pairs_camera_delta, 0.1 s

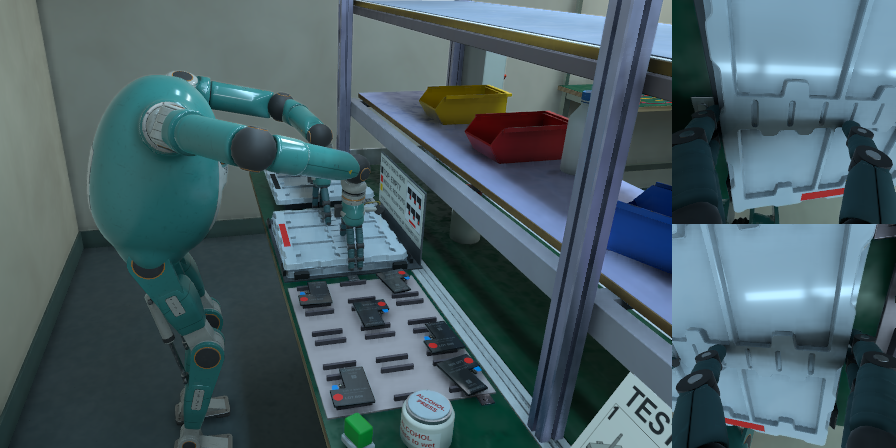R 35 61 1511, -5 83 56, 21 55 -81, 126, tips 0 -75 145, 12 74 146, -12 74 147. L -38 -28 1715, 4 97 24, 21 22 -95, 126, tips 0 75 145, 12 -74 146, -12 -75 146. Base. Camera 709, 1 -91 -40

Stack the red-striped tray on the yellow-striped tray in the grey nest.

R: position x=-1 y=-2 z=+8 rotation rx=+0.8 ry=-1.2 rz=+0.3 grip=-10 thumb thumb_x=+0 thumb_y=-1 thumb_z=+0 index index_x=+0 index_y=-15 index_z=+5 middle middle_x=+0 middle_y=-12 middle_z=+4 | L: position x=-1 y=+2 z=-5 rotation rx=-0.5 ry=-0.5 rz=+0.0 grip=-8 thumb thumb_x=+0 thumb_y=+0 thumb_z=+0 index index_x=+0 index_y=+12 index_z=+4 middle middle_x=+0 middle_y=+14 middle_z=+5 | base forward=+0 left=+0 turn_left=+0.0
